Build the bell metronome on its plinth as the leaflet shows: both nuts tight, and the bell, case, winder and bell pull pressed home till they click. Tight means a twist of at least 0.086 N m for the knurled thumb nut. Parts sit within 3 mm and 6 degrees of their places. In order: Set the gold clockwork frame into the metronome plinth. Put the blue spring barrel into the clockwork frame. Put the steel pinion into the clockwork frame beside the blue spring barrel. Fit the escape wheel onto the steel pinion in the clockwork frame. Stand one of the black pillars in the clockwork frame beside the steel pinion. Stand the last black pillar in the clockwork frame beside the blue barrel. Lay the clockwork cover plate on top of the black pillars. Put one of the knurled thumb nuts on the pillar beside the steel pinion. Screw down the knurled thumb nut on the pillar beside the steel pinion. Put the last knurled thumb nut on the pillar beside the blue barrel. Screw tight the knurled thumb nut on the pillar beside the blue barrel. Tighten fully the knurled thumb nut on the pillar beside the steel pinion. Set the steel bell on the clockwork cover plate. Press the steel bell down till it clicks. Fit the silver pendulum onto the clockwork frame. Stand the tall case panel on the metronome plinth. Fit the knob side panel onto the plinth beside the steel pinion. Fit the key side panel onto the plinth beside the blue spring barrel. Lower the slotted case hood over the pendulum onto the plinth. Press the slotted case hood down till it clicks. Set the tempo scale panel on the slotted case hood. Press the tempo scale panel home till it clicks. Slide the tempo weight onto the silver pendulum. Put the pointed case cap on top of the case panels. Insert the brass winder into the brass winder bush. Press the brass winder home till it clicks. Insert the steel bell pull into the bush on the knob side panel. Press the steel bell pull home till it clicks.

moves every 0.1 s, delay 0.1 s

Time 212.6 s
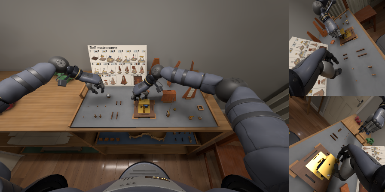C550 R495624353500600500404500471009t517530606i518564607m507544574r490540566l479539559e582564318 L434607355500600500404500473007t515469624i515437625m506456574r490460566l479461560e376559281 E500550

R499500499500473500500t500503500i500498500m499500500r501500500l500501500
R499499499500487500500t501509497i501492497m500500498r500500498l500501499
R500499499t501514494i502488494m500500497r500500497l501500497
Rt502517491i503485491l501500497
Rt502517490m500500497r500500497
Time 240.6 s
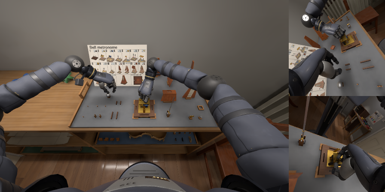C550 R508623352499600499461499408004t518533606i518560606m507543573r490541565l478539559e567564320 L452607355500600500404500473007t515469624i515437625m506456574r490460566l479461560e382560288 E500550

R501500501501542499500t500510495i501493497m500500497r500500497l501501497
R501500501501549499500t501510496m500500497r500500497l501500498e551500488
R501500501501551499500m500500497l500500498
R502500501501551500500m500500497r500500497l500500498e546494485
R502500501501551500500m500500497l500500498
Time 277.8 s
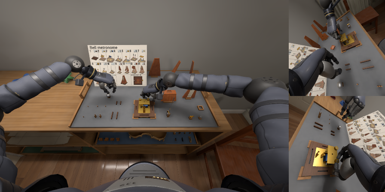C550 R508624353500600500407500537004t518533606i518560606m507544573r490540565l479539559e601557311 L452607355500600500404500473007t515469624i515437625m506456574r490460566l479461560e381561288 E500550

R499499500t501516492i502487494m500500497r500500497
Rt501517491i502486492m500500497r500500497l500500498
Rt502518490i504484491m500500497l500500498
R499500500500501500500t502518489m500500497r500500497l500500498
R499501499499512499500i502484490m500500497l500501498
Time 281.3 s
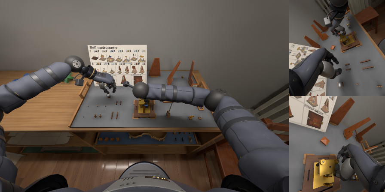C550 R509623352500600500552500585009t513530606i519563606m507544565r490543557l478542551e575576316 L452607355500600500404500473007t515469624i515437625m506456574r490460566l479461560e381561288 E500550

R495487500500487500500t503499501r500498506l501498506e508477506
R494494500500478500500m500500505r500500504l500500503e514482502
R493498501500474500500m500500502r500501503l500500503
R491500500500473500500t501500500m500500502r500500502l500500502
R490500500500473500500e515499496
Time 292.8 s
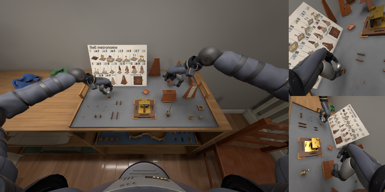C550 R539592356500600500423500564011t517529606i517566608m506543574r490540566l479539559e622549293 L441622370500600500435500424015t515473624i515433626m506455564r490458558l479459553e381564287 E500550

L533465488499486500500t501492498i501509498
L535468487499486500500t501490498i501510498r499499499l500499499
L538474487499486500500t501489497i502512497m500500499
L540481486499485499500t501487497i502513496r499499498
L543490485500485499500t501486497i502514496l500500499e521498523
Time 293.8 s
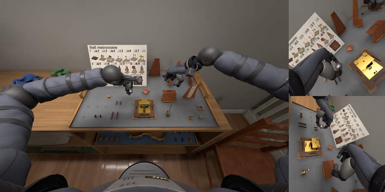C550 R539592356500600500423500564011t517529606i517566608m506543574r490540566l479539559e622549293 L484606355502600499482499402014t515473624i515433625m506455563r490457556l478458551e398561305 E500550

L543515484500487500500e544512521
L537517486500488500500t501490497i502510497e542512516
L522517492500492500500t501489497i502512497e527511508
L509515496t501490497i502511497e511509502
L501509499t501493499i501507499
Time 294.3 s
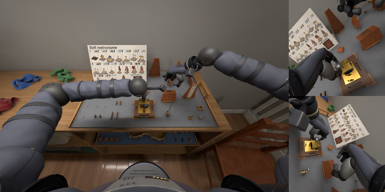C550 R539592356500600500423500564011t517529606i517566608m506543574r490540566l479539559e622549293 L501614349502600499501499400014t515473624i515433625m506455563r490457556l478458551e419568315 E500550

Lm500500501r500500501l501500501
hold
Li501507498m500500502
hold
L500501500
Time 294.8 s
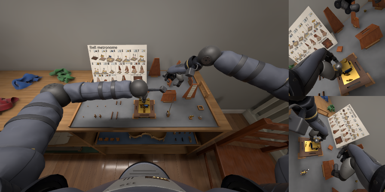C550 R539592356500600500423500564011t517529606i517566608m506543574r490540566l479539559e622549293 L502615348502600499501499400014t515473624i515433626m506456564r490457557l478458552e420569315 E500550

L500502500
L501504500
L501506500
hold
hold
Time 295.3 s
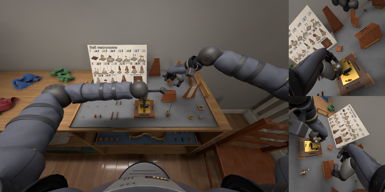C550 R539592356500600500423500564011t517529606i517566608m506543574r490540566l479539559e622549293 L502618349502600499501499400015t515473625i515433625m506456565r490457557l478458552e420570314 E500550

hold
Lt500496499i500504499
Lt499500500i500501500
Lt500502500i500498500
Lt500503500i500497500
Lt500504500i500496500
hold
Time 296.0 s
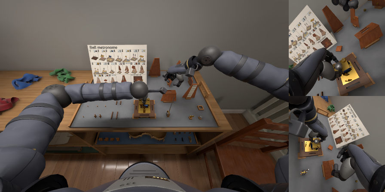C550 R539592356500600500423500564011t517529606i517566608m506543574r490540566l479539559e622549293 L502617349502600499501499400018t515476625i515430625m506455565r490457557l478458552e420570314 E500550

Lm500501504r500500503l500501502
Lm500500506r500502506l501503503
L500494499m500500506r500501504l501502504
L500484498m500500502r500499503l501502503
L500481492m500500502r500500502
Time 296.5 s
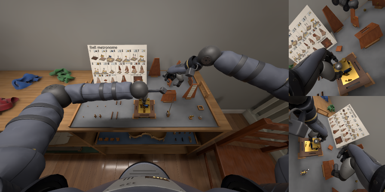C550 R539592356500600500423500564011t517529606i517566608m506543574r490540566l479539559e622549293 L502617348502600499501499400022t515479625i515428626m506456570r490459562l479461555e420569314 E500550

L500489483m500500502l500500502
L501499481r500500502l500500502
L500507489m500500502r500500502
L500512496m500500502l500500502e500503499
L500516499r500501501
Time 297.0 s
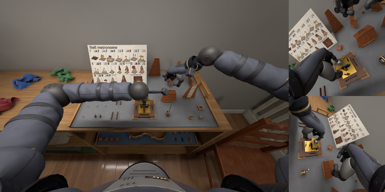C550 R539592356500600500423500564011t517529606i517566608m506543574r490540566l479539559e622549294 L502613343503600500501500400022t515479625i515428625m506456573r490458565l479462559e420569315 E500550

L499518499
L499517498r500501501
L499511498i500499501
L499500498
L499494499i500499501
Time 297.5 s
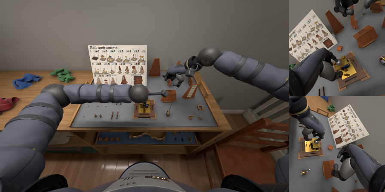C550 R539592356500600500423500564011t517529606i517566608m506543574r490540566l479539559e622550294 L503613343503600503501503400022t515479625i515428625m506456574r490460566l478461560e420569315 E500550

hold
Li500501500
L500498499
L500499500
hold
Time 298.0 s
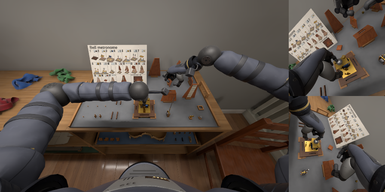C550 R539592356500600500423500564011t517529606i517566608m506543574r490540566l479539559e622549294 L502612342502600500501500400022t515479625i515427626m506456574r490460566l478461560e420568315 E500550

hold
L500500501
R500500499
L500500500
hold
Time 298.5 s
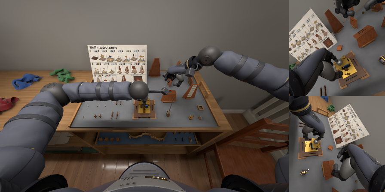C550 R539592356500600500423500564011t517529606i517566608m506543574r490540566l479539559e622549293 L502612342502600499501499400022t515479625i515427626m506456574r490460566l478461560e420568315 E500550

hold
Rt500499502i500501502m500500501
Rt501493509i499509510m499501511
Rt501480517i501523517m498513534
Rt501469516i504534514m498544547
Rt498469508i507530505m500558538
Rt498478501m502545518
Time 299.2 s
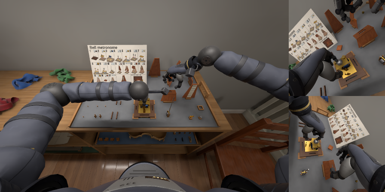C550 R539592356500600500423500564047t518510622i518589625m505555608r490540566l479539559e622549293 L502612342502600499501499400022t515479625i515427626m506456574r490460566l478461560e420568315 E500550

Rt497489498m502525502
Rm501511500
hold
hold
Rt500499500
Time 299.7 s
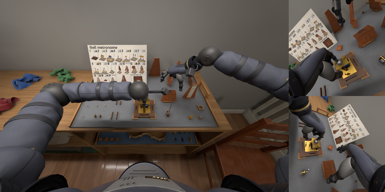C550 R539592356500600500423500564096t515488623i523606624m506606626r490540566l479539559e622549293 L502612342502600499501499400022t515479625i515427626m506456574r490460566l478461560e420568315 E500550

R500500500499500500500t500508502i500494502m500497500 L499499500
R501501498497502503500t500518502i500483502m500488500 L491493499500505500500
R503502497495505507500t500516501 L481487499501512500500
R505504494492507511500t500512500i500489500m500489500 L470489499501520500500e454485482
R506505492489509514500t500510500i500491500m500489500 L461495498500526500500
R507505492488511516500t500514500i500490500m500489500 L456498497500529501500
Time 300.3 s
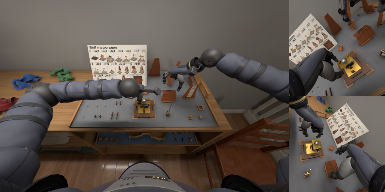C550 R540593354490599493427498568072t515505624i523589626m506595626r490540566l479539559e624551291 L495608342502600500484500401022t515479625i515427626m506456574r490460566l478461560e409564311 E500550

R508506491487511517500t500515500i500490500m500488500 L456498498500530501500
R509507490487511517500i500490500m500488500 L456499498500530500500
R509508490487511517500t500509500i500488500m500488500 L458499498500529500500
R508508490487511517500t500509500i500487500m500487500 L465498498500523500500
R508508491487511518500t500509500m500487500 L474499499500517500500
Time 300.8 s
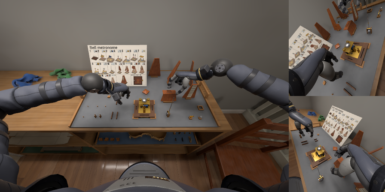C550 R543596349458587476443496582038t515522625i523574626m506576626r490540566l479539559e630557281 L472607340500600500436500423022t515479625i515427626m506456574r490460566l478461560e382558290 E500550

R508508490488511518500t500503500i500493500m500494500 L486500500500510500500
R508509489490511519500t500504499i500496499m500494499 L495500501
R508508488492511520500t501508498i500494498m500496498
R508508488494511521500t500501500i500499500m500497500
R507508489495511521500t500506498i500496499m500497499r500500499
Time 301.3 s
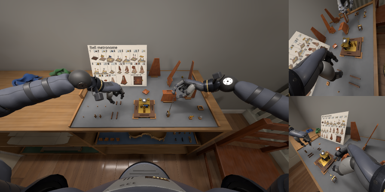C550 R546599342423558473465497594014t516533624i523561625m506563625r490540566l479539559e636562266 L465607340500600500424500435022t515479625i515427626m506456574r490460566l478461560e377556283 E500550

R506509489495510520500t499497501i500502501m500500501r500500501
R505508490496509518500
R504506492497507515500r500500501e500517482
R503505494497506513500e498523481
R502505493497506512500e495531476
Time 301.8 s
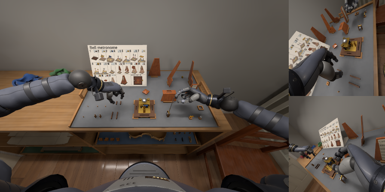C550 R549602338406529484482495598016t515531624i523562626m506562625r490540566l479539559e637571255 L465607340500600500424500435022t515479625i515427626m506456574r490460566l478461560e377557284 E500550

R501506491496507514500e490538472
R501507491496509516500e487540469
R498507491497508515500e485536473 Le500497500
R494506492497506512500e484531478
R494503496498504507500
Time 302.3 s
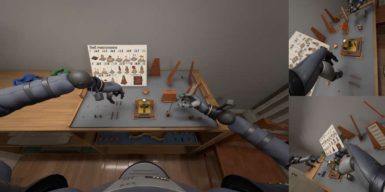C550 R549604335400506496495499600016t515531624i523562626m506562625r490540566l479539559e632586243 L465607340500600500424500435022t515479625i515427626m506456574r490460566l478461560e377556284 E500550

hold
hold
hold
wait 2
L500499499
R499499500
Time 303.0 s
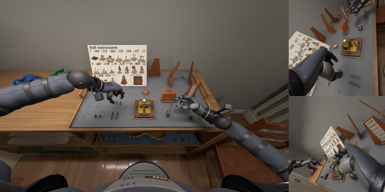C550 R547605334400500499499500600016t515531624i523562626m506562625r490540566l479539559e629591240 L465607340500600500424500435022t515479625i515427626m506456574r490460566l478461560e377556284 E500550

hold
hold
hold
R493500499e496506499
R486500499500501500500e493511499
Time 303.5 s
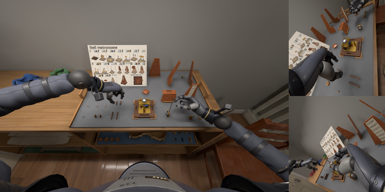C550 R547604334400500499499500600016t515531624i523562626m506562625r490540566l479539559e629591240 L465607340500600500424500435022t515479625i515427626m506456574r490460566l478461560e377556284 E500550

R484500499e493511500
R487500500e495508502
R492500500e497504501
hold
hold
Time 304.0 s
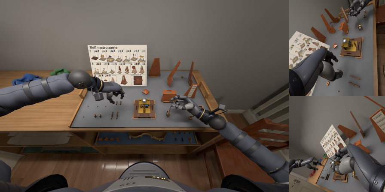C550 R541605333400500500500500600016t515531624i523562626m506562625r490540566l479539559e626596240 L465607340500600500424500435022t515479625i515427626m506456574r490460566l478461560e377556284 E500550

Rt500505500i500495500m500495500
Rt500506500i500494500
Ri500494500m500494500
Rt500505500i500494500m500494500
Rt500505500i500494500m500495500
Rt500505500i500494500m500495500
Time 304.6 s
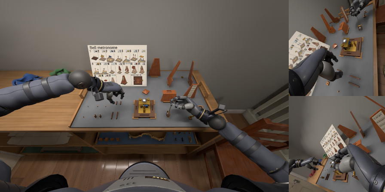C550 R541605333400500500500500600004t515537624i524556626m506556626r490540566l479539559e626596240 L465607340500600500424500435022t515479625i515427626m506456574r490460566l478461560e377556284 E500550

R500499500i500497499m500498499
R500495500t501505498i499496498m500497498r500500499
R500490500t501511495i499495497m500495496r500500497l500500498
R500484500t502515493i498493497m500494496l501500497e503496500
R500479500t502514494r500500497e504495500
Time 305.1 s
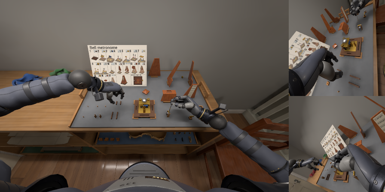C550 R541603333400499500500500600000t515540624i524552625m506552625r490540565l479539559e627595240 L465607340500600500424500435022t515479625i515427626m506456574r490460566l478461560e377556284 E500550

R500476499r500500497l501501497e505492501
R500477500t502512496m499494498r500500497e506491502
R500486500r500500497l500500498e503495501
Rm499495498r500500497l500500498
Rl500500498
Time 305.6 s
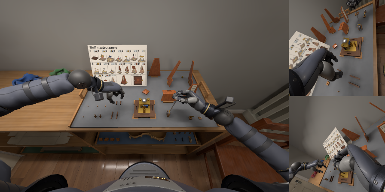C550 R541592333400500500500500600000t515544623i523550625m506551624r490540561l479540555e630591241 L465607340500600500424500435022t515479625i515427626m506456574r490460566l478461560e377556284 E500550

Rr500501497l500501498
hold
hold
Rt501507497i499496498m500498498
Rt501498500i500504500m500505500r500499502l501499502
Rt500488501i501513501m500513501r500499506l500499505
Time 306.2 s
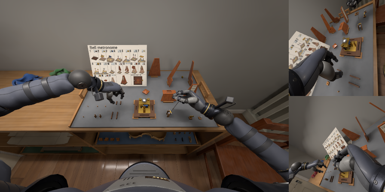C550 R541592333400500500500500600000t515543623i523551625m506551624r490541557l479540552e629591241 L465607340500600500424500435022t515479625i515427626m506456574r490460566l478461560e377556284 E500550

Rt500485502i501513501m500514502
Ri500511500m500510501
Rr500500502l500500502
Rr500500502l500500502
hold
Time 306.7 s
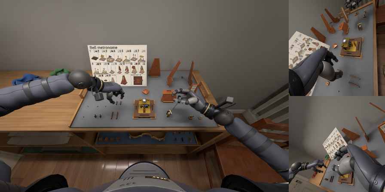C550 R541592333400499500500500600021t515529625i524565625m506565625r491540564l479539558e629591241 L465607340500600500424500435022t515479625i515427626m506456574r490460566l478461560e377556284 E500550

R503503500500500501500r500500502l500500502
R509508500500500503500e488518489
R512512500500500505500e482526484
R513513499501500506500e480526485
R512512499501500505500e479524487
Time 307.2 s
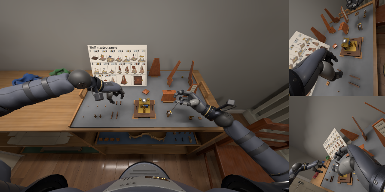C550 R544595333400494500500500600022t515528625i524566625m506565625r491540566l478539560e625597237 L465607340500600500424500435022t515479625i515427626m506456574r490460566l478461560e377556284 E500550

R512512499500500505500e478523488
R512513499500500505500e480519491
R513513499500500505500
R513512500501500505500
R512512500501500505500e480516496
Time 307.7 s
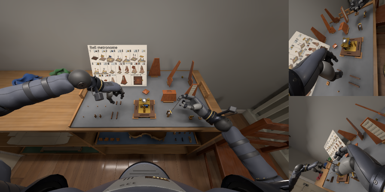C550 R551602333401485500500499600022t515528625i524566625m506565625r491540566l478539560e615608231 L465607340500600500424500435022t515479625i515427626m506456574r490460566l478461560e377556284 E500550

R509509500500500504500e482515497
R504504499500499502500e491507499
Re498501501
hold
hold
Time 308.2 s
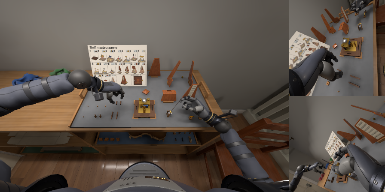C550 R555605333402481499499499600022t515528625i524566625m506565625r491540566l478539560e609613230 L465607340500600500424500435022t515479625i515427626m506456574r490460566l478461560e377556284 E500550

R496499501502496499500
R491498502505489497500t500502499
R489497503506486497500t500504499m500499500
R489497502505489498500t500508498i500498500m500497499r499501499l501500499
R490498499503494498500t500501500i500501500m500499500r499500500l501500500
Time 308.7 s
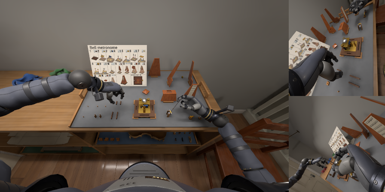C550 R551604333403484483485492599020t515531624i524566625m506565625r491540566l478539560e609613237 L465607340500600500424500435022t515479625i515427626m506456574r490460566l478461560e377556284 E500550

R490498497t500505499i500498500m500497499r500500499l500500499
R493498498t500497501i500498500m500499500r500500501l500500501
Rt500502500i500498500r500501500l500500499
R499500500t500496501i500499500m500500501r500500501l500500501 L500500500
hold
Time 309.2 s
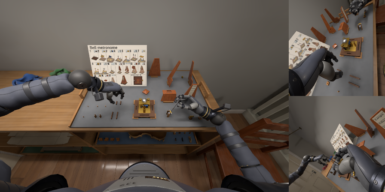C550 R547603332403486480481491598014t515534624i524563625m506562625r490540566l479539559e609613240 L465607340500600500424500435022t515479625i515427626m506456574r490460566l478461560e377556284 E500550

hold
R501500500t500499500
Rt500501500m500499500l501500500
Rt500505500i500496500m500495500
R501500500m500495500
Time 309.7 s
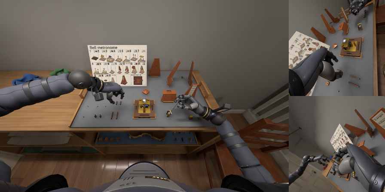C550 R548603332403486480481491598015t515532624i524563625m506561625r490540566l479539560e609613240 L465607340500600500424500435022t515479625i515427626m506456574r490460566l478461560e377556284 E500550

Rt500504500i500496500m500495500
R500500500t500504500i500496500m500495500
Rt500504500i500496500m500495500
Rt500504500i500496500m500495500
Rt500504500i500496500m500496500
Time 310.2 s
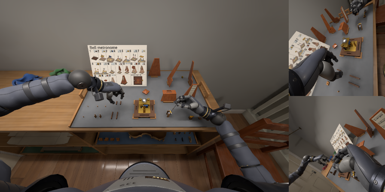C550 R548603332403486480481491598001t515538624i524556625m506553626r490540566l479539560e609613240 L465607340500600500424500435022t515479625i515427626m506456574r490460566l478461560e377556284 E500550

Rt500501500i500496500m500499499
Rt500499500i500495500
Rt500506498i499499499m500496498r500500499l500500499
Rt501513496i499498498m500494498r500500497l500500497
Rt502517494i499497498m499492497
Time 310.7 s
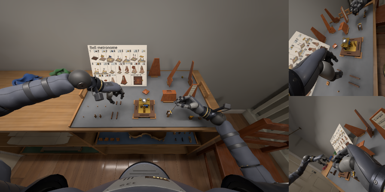C550 R548603332403486480481491598000t515539625i523552625m506552625r490540566l479539560e609613240 L465607340500600500424500435022t515479625i515427626m506456574r490460566l478461560e377556284 E500550

Ri499496498m499492496r500500497l501500497
Rt501513495i499495498m499491495r500500497l501501497
Rr500500497
Rr500500497l500500498
Rr500500497l500500498
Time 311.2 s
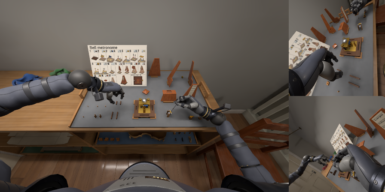C550 R548603332403486480481491598000t515541624i523553625m507552625r490540561l479540555e609613240 L465607340500600500424500435022t515479625i515427626m506456574r490460566l478461560e377556284 E500550

R500500499500502500500
R500500498499506501500r500501497l500501498
R500499498498510501500
R500499497498511501500e499500481
R500498498499510501500r499501499l500501499
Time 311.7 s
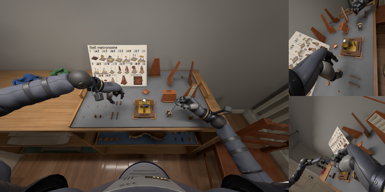C550 R548603332402485490491492599000t515541624i523553625m507552625r490541557l479541552e608614235 L465607340500600500424500435022t515479625i515427626m506456574r490460566l478461560e377556284 E500550

R500497498499508500500
R500495499499505500500
R500493499r500502499
R500493500
hold
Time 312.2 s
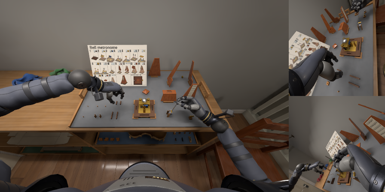C550 R548600332401484500501494600000t515541624i523553625m507552625r490543556l478542551e609613229 L465607340500600500424500435022t515479625i515427626m506456574r490460566l478461560e377556284 E500550

hold
R500498500
R500493500
R500486501
R500480501
R500478500
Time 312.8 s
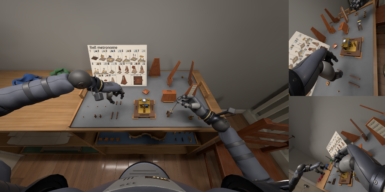C550 R548597332401484500501494600000t515541624i523553625m507552625r490543556l478542551e610612230 L465607340500600500424500435022t515479625i515427626m506456574r490460566l478461560e377556284 E500550

R500485500
hold
hold
hold
hold
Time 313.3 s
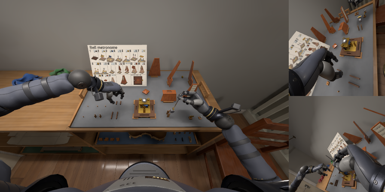C550 R548591332401484500501494600000t515541624i524553625m507551625r490543556l478542551e613610231 L465607340500600500424500435022t515479625i515427626m506456574r490460566l478461560e377556284 E500550

R490498501
R479497503500501499500
R466495505501501497500
R457494507501502496500e506497524
R453493507501502496500e508493531
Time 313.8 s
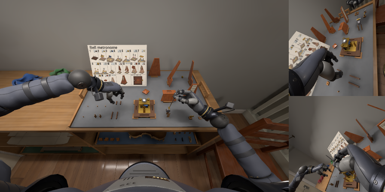C550 R539590334401486501502493600000t515541624i524553625m507551625r490543556l478542551e613610235 L465607340500600500424500435022t515479625i515427626m506456574r490460566l478461560e377556284 E500550

R453493507501502496500e510489538
R456494507501502496500e513483545
R459494506501502497500e516474552
R462495506501501497500e514467557
R463497506501502496500e506468556
